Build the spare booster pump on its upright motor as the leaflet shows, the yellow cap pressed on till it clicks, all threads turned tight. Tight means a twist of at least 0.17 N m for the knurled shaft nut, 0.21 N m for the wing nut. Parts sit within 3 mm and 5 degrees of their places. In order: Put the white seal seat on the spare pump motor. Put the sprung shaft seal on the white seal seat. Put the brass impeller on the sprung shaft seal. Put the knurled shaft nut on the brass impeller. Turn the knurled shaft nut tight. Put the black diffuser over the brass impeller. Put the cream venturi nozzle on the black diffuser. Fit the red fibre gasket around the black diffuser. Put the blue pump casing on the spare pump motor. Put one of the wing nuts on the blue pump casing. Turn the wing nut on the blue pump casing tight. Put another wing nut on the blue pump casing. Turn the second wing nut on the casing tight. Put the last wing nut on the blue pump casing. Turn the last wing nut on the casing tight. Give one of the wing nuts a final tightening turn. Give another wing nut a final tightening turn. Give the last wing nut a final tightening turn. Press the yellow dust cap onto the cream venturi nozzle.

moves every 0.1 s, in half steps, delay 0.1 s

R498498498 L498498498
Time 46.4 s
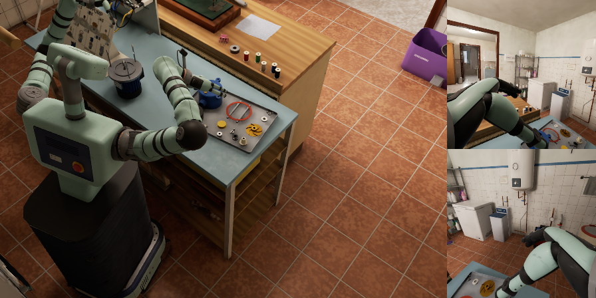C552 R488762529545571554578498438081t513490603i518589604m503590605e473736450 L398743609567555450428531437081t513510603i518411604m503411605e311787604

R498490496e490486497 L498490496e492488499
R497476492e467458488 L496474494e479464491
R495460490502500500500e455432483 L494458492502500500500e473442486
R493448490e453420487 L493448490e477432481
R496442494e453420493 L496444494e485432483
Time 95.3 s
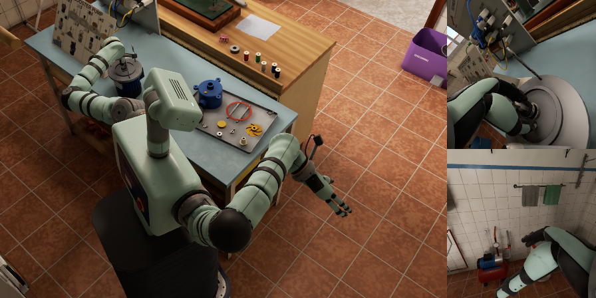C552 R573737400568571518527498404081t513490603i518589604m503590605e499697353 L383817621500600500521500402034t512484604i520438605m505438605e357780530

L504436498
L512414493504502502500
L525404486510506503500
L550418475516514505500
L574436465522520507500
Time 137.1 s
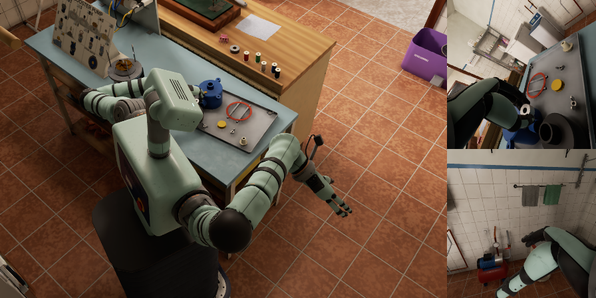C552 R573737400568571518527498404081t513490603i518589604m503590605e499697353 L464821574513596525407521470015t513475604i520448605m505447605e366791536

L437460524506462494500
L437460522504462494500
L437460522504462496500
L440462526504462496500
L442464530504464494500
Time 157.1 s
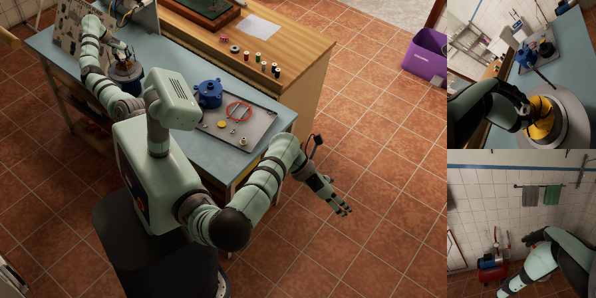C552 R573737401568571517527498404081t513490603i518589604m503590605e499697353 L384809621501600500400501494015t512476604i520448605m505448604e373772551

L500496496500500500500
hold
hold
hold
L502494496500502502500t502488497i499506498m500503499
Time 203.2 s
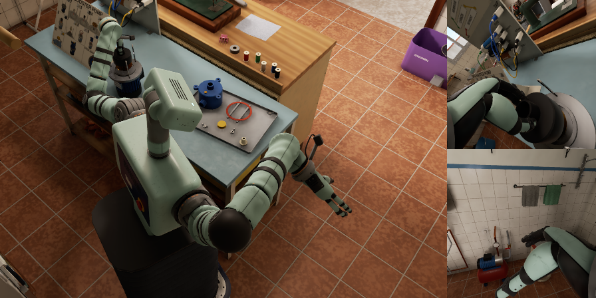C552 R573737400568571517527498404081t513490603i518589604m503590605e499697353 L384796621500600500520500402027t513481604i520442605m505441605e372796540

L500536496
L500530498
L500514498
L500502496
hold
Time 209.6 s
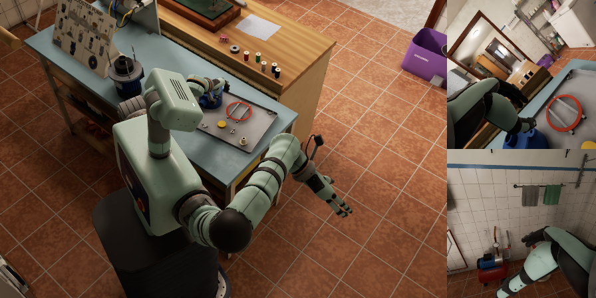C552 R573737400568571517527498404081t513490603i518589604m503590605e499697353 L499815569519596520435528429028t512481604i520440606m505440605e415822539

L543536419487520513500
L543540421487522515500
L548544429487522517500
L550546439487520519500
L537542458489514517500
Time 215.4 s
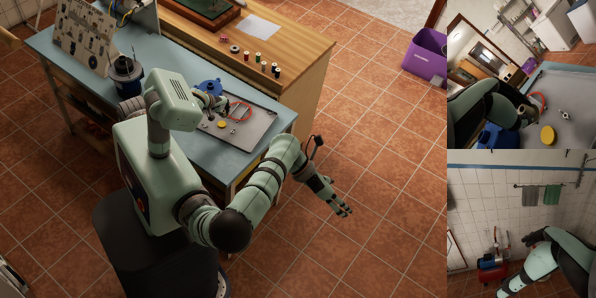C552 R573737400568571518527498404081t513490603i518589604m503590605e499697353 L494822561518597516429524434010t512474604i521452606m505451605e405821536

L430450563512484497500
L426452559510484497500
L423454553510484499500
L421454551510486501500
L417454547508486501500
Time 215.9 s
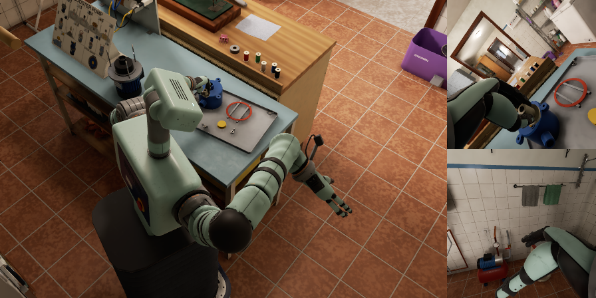C552 R573737400568571518527498404081t513490603i518589604m503590605e499697353 L473809577517595528439532427010t512474604i521452606m505451605e389813538

L412456542506484504500
L410458538506484504500
L410458532504484504500
L407456526502482506500
L405456524501482508500
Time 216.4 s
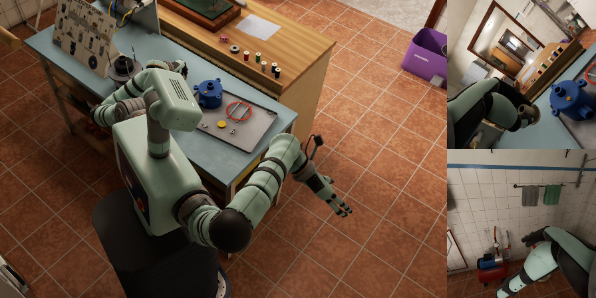C552 R573737400568571518527498404081t513490603i518589604m503590605e499697353 L448797587509594533450533420010t512474604i521452606m505451605e375805534

L407458526498482506500
L408460532496482506500e467474488
L410464542494482506500
L413466550492482504500i497509496
L413468554490482503500
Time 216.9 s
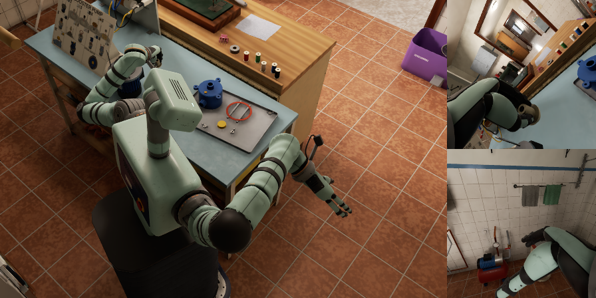C552 R573737400568571518527498404081t513490603i518589604m503590605e499697353 L423787598500596529462527412010t512474604i520452606m505451605e366796531

L413472556488482503500e489468513
L411476556486482501500e493472514
L411484556484482499500e495470516
L411494556482482497500e497470518
L413506556480482497500e501472520
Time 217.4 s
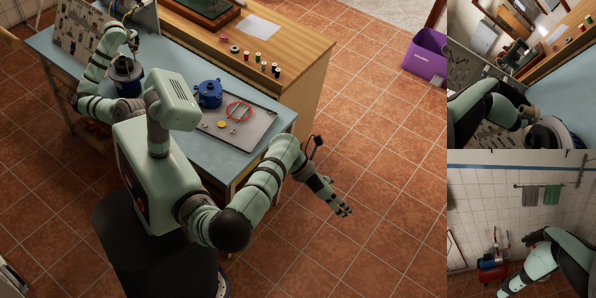C552 R573737400568571518527498404081t513490603i518589604m503590605e499697353 L398782613498599514477513404011t512474604i519452606m505451605e363787535

L423532549480484497500e507488516
L436554538482488497500e511506509
L463560522490492499500
L486554507496496500500
L498530500
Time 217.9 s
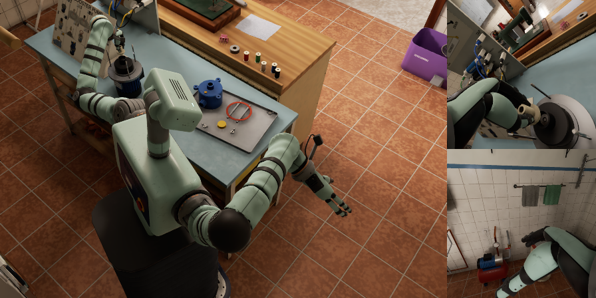C552 R573737401568571518527498404081t513490603i518589604m503590605e499697353 L384795621500600500486500401011t512474604i519452606m505451605e365789537

L500508498500500500500
hold
Lt501487496i499510496m500504499
hold
hold
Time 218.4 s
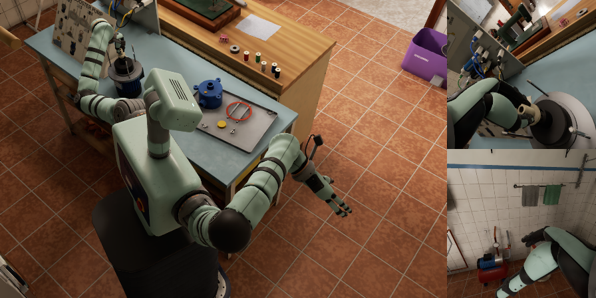C552 R573737400568571518527498404081t513490603i518589604m503590605e499697353 L384797621500600500486500401010t512474604i520452605m505451605e366790537

L502496496
hold
hold
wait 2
L500498498
L500500498
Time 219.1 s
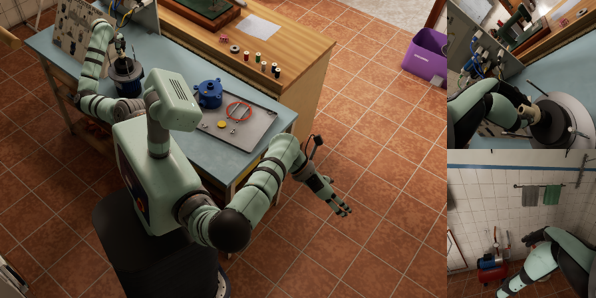C552 R573737400568571518527498404081t513490603i518589604m503590605e499697353 L384797621500600500486500401010t512474604i521452605m505451606e366790537

L502500498
L502500496
L500500496
L500500498
L500500498
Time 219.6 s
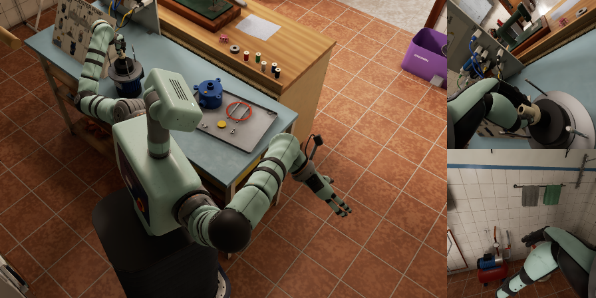C552 R573737400568571518527498404081t513490603i518589604m503590605e499697353 L384798621500600500486500401010t512474604i521452605m505451606e366791536

hold
L500498498
L500500498
L500504498
L502506498
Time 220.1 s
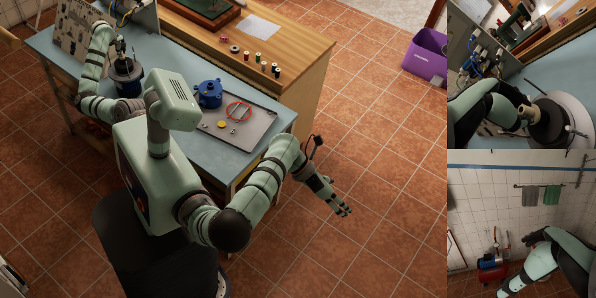C552 R573737400568571518527498404081t513490603i518589604m503590605e499697353 L384800621500600500486500401010t512474604i521452605m505451606e366791536

L502504498
L500502498
L500502498
hold
hold
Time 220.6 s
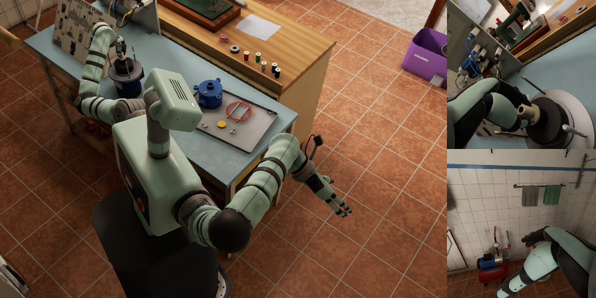C552 R573737400568571518527498404081t513490603i518589604m503590605e499697353 L384801621500600500486500401010t512474604i521452605m505451605e366792536

L500500498t503487496i497510496
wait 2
L500498498t502491497i498507497m500503498
L500496498t501497499i500503499m500501499
Lt500501500i500499500m500499500
Li500499500m500498501
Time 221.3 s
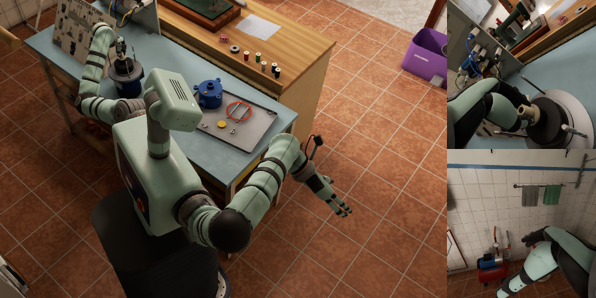C552 R573737400568571518527498404081t513490603i518589604m503590605e499697353 L384801621500600500486500401012t512476604i520452605m505451605e366792536

Lt500501500i500498500m500498501
Lt500502500i500498500m500497500
Lt500505500i500493500m500492500
Lt501506500i500490500m500492500
Lt501503500i500492500
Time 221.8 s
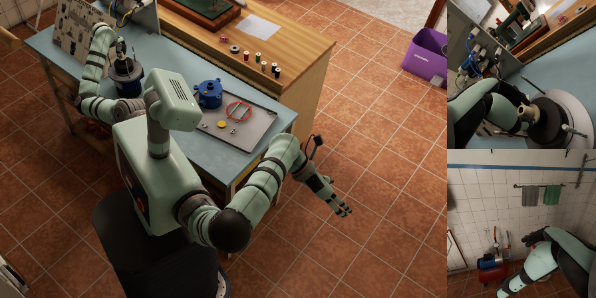C552 R573737400568571518527498404081t513490603i518589604m503590605e499697353 L384801621500600500486500401024t512481604i520444605m505443606e366792536

hold
L502490496t500494500i500505500m501506499
L510470493504504502500i500505500
L523454490510508503500t500495500i500505500
L545462483518516505500t500498500i499501500m500501500
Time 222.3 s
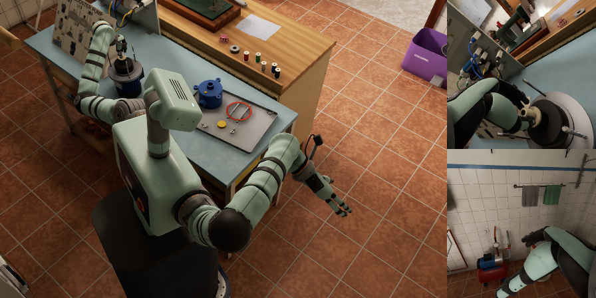C552 R573737401568571517527498404081t513490603i518589604m503590605e499697353 L387796620499600504483504402018t512477604i520445605m506447605e365791536

L565476476522524507500t501495499i499503499m499502499e511530489
L576488473522528507500t500498500i500501500m500500501
L580498473520530505500t500497500i500502500m500501500
L580504473518530503500t500502500i500499500m500499500
L584508473518530503500t500501500i501500500
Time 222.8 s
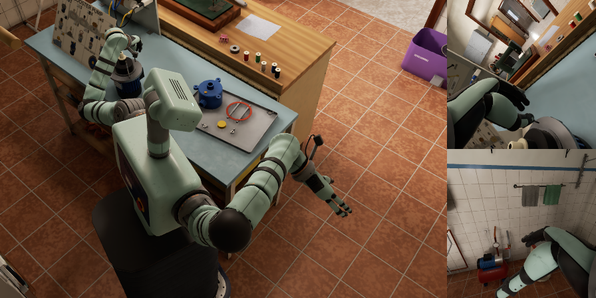C552 R573737400568571517527498404081t513490603i518589604m503590605e499697353 L407794614497597525458521412013t513473604i520447605m505447605e369800533

L586512470516532503500i501500500
L588512470514534503500i500500501e530536496
L590514470514534503500i499500500
L592518470512536501500
L592520470510536499500
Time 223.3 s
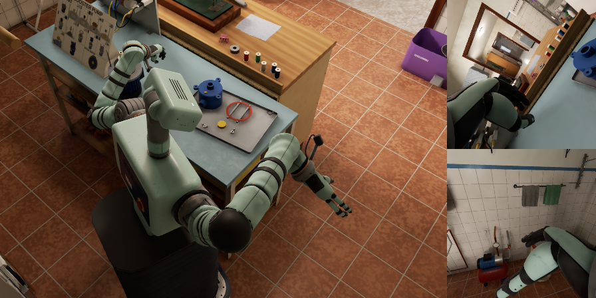C552 R573737400568571518527498404081t513490603i518589604m503590605e499697353 L432799607503592539432531433015t513475604i520447605m505447605e377808532

L594522470508536499500
L594522470506536502500e537520512
L596524472504536502500e541518515
L596526472502536502500e539512520
L594526472498536502500e540508524
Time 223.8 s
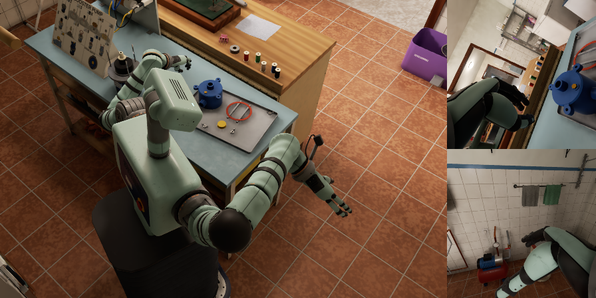C552 R573737400568571518527498404081t513490603i518589604m503590605e499697353 L460806600515590541413532462015t513475604i520447605m505447605e387813535

L594528472496536502500e544504529
L594528472494536504500e548500531
L595530474494536506500e554496535
L593530474492536506500e558494534
L591530474490536507500e564492534
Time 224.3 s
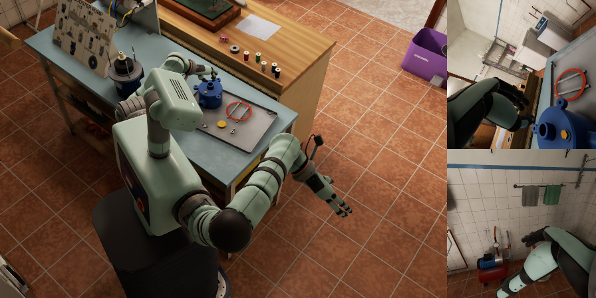C552 R573737400568571517527498404081t513490603i518589604m503590605e499697353 L486815593522593530404526492015t513475604i520447605m505447605e401813544

L589532474489534509500e570490534
L587534474487532511500e576488531
L585534477487532513500e584486527
L583536479487532515500
L581540479487530515500
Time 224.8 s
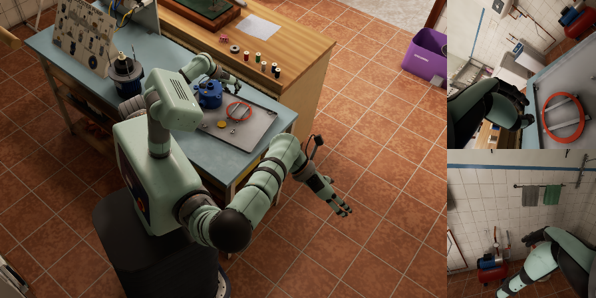C552 R573737400568571517527498404081t513490603i518589604m503590605e499697353 L511825586518598511403515520015t513475604i520447605m505447605e423810552

L577544479485526515500
L565548482485524515500
L543548487489516513500
L522540493495508508500
L508518497
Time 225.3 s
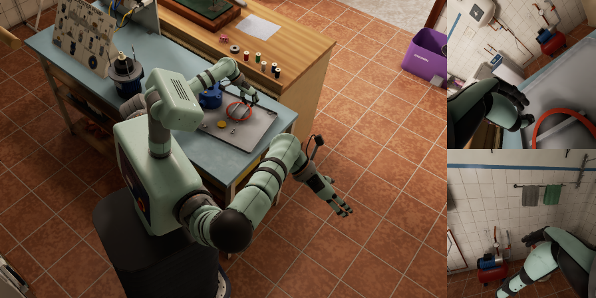C552 R573737400568571518527498404081t513490603i518589604m503590605e499697353 L526839582507600497407507537015t513475604i520447605m505447605e443805553

L500502498500500500500
hold
hold
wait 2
L498498500
hold
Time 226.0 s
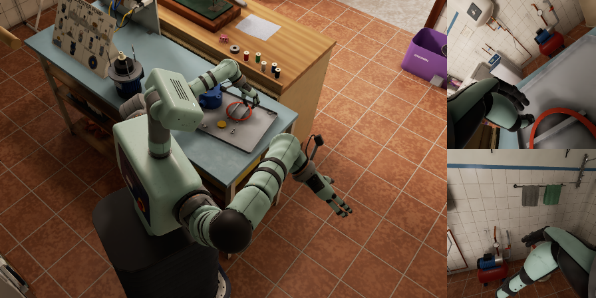C552 R573737400568571518527498404081t513490603i518589604m503590605e499697353 L526840582507600497407507537015t513475604i520447605m505447605e444805553

hold
L502514498498500494500
L506532496495500490500
L506538496497500492500
L502538498500500494500
L500528498
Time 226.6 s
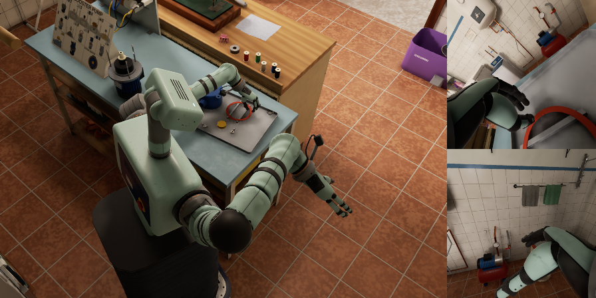C552 R573737400568571518527498404081t513490603i518589604m503590605e499697353 L528847581512599495408513537015t513475604i520447605m505447605e445808550

L498518498
L498514498
L498512498
L498506498
hold
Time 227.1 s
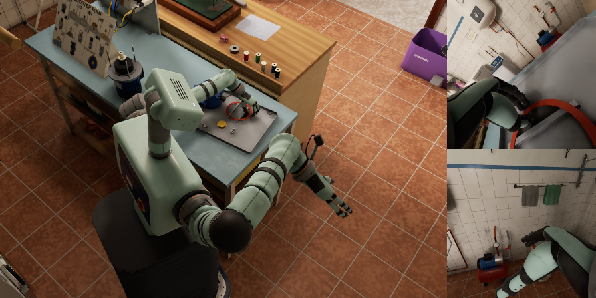C552 R573737400568571518527498404081t513490603i518589604m503590605e499697353 L528852581513599495408514537015t513474604i520447605m505447605e446809549

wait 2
Lt500497500i500504500m500504500
hold
L500500498t500497500i500505500m500504500
Lt500497500i500505500m500504500
Lt500497500i500505500m500504500
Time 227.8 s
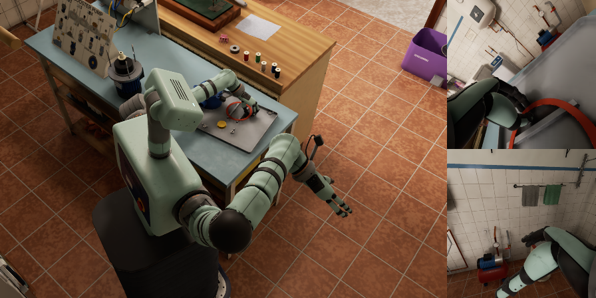C552 R573737400568571518527498404081t513490603i518589604m503590605e499697353 L528852581513599495408514537008t513472604i520451605m505451605e446809549

Lt500502500i500503500m500504500
Lt500499500m500500499
Lt500496499i500502499m500500499
hold
Lm500501500
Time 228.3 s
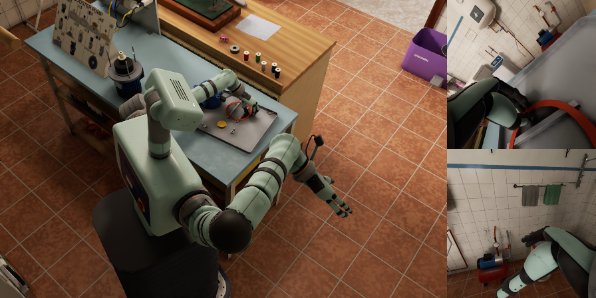C552 R573737400568571518527498404081t513490603i518589604m503590605e499697353 L528852581513599495408514537006t513472604i520454606m505452605e446809549

Li499502499m500502500
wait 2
L498498498
L498494498
L498492500
L500488500500500502500
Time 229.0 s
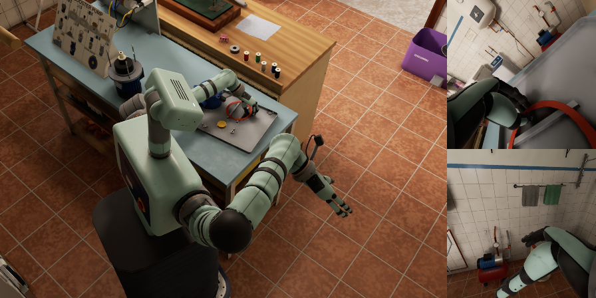C552 R573737400568571518527498404081t513490603i518589604m503590605e499697353 L528852581513599495408513537006t512471604i520454605m505453605e445809549

L500484498502500506500
L500480496504500508500
L500474498505500510500
L498472500505500512500
L500480498503500508500
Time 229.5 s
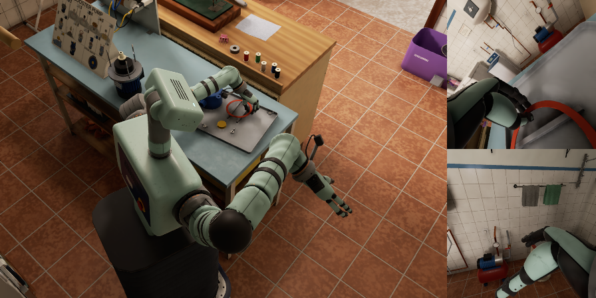C552 R573737400568571518527498404081t513490603i518589604m503590605e499697353 L528847581504600499407505537006t512472604i520454605m505453605e446806551

hold
hold
Lt501496499
L498492500
L498470498
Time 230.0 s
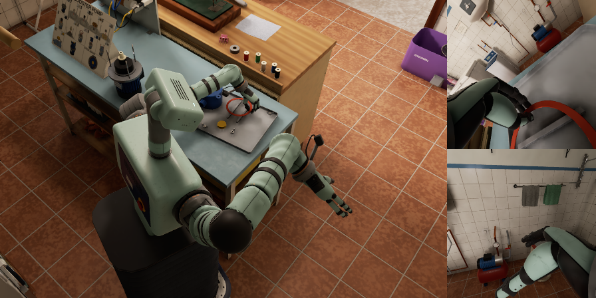C552 R573737400568571518527498404081t513490603i518589604m503590605e499697353 L528846581503600499407503537006t513472604i520454605m505453605e446806551

L496442498
L488420503502496498500
L474408508502488496500e471488518
L451414513504480496500
L433424520504472494500
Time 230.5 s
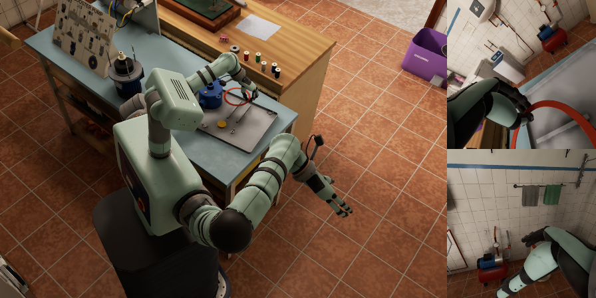C552 R573737400568571518527498404081t513490603i518589604m503590605e499697353 L522826583506600502404505529006t513472604i520454605m505453605e438803556

L423436525504468494500
L420446527504466494500
L420452527504464494500
L420456527504464496500e426494501
L418460527502464496500e430494496
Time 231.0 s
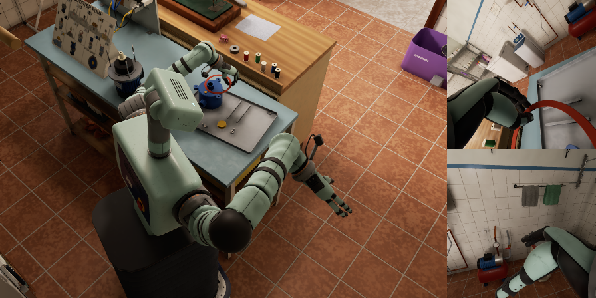C552 R573737400568571518527498404081t513490603i518589604m503590605e499697353 L500811591510599509401510496006t513472604i520454605m505453605e415801558

L418464529502464496500e429490492
L418466527502464498500e435488490
L418468527502464498500
L418468529502464498500
L418470529502464498500
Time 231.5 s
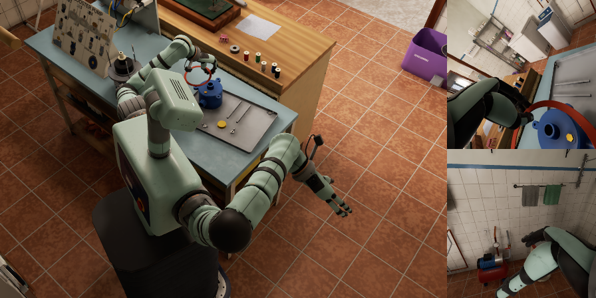C552 R573737400568571518527498404081t513490603i518589604m503590605e499697353 L478802599510599514408514463006t513472604i520454605m505453605e397798555

L418472527502464498500
L418474529502464500500e457494483
L418474529500464500500e463494482
L418476529500462498500e465492482
L418476529500462498500e465490484
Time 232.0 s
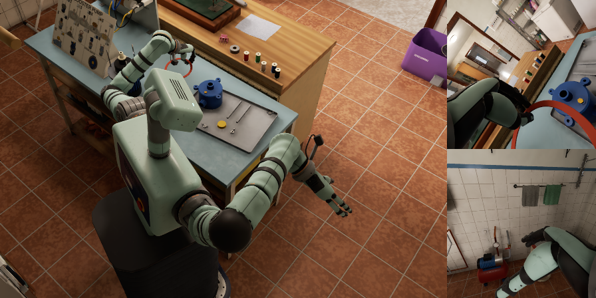C552 R573737400568571518527498404081t513490603i518589604m503590605e499697353 L455795607507598518426517434006t513472604i520454605m505453605e384796550

L416478527498464500500e469490486
L416478527498462500500
L418478529498462500500
L418482529498464500500
L418482529498462498500
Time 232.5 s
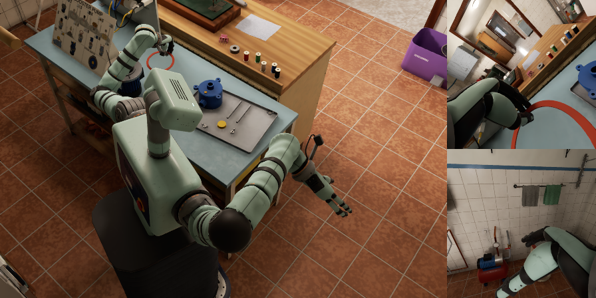C552 R573737400568571518527498404081t513490603i518589604m503590605e499697353 L433790615502599517453516413006t513472604i520454605m505453605e377793546

L418482529496462498500
L416484529496464500500
L416486529496464500500e492490499
L418488529494462498500
L418490529494462498500
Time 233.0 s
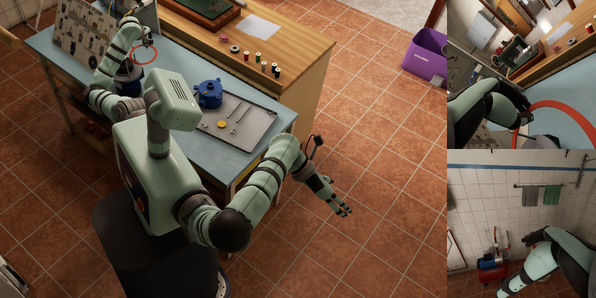C552 R573737400568571518527498404081t513490603i518589604m503590605e499697353 L410787623499599512486512402006t513472604i520454605m505453605e373789545

L418492529494464498500
L418494527494464498500
L420498527492464499500
L420504527492464499500
L425512525492466499500
